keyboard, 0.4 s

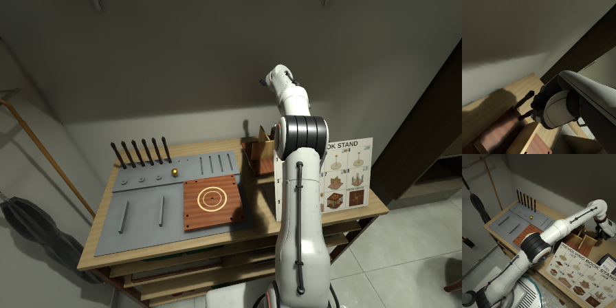R 291 553 841, 1 100 0, 85 -1 52, 3, tips 22 53 176, 34 76 178, 9 79 178, -15 61 79, -31 60 72. Base. Camera 1568, 0 67 74, 100 0 0

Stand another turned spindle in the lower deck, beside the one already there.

> z5 thumb 0 -13 3 index 2 8 2 middle 0 8 2
